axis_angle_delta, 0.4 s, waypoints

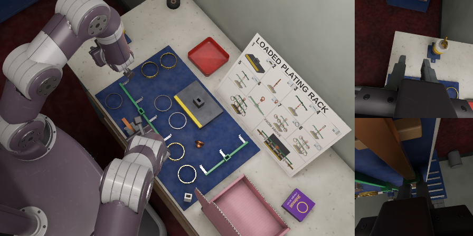R 318 166 32, 0 73 -68, -100 1 0, 13. L 377 380 255, 3 69 -73, 100 -3 1, 32. Base. Camera 165 -273 1387, 21 26 -94, 78 -62 1

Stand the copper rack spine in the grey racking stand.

right position: 1.5 -0.5 3.5; rotation: -0.58 -0.59 0.56 7.4; gripper: 0.0
left position: 0.0 0.0 0.0
base: 0.1 0.0 0.0
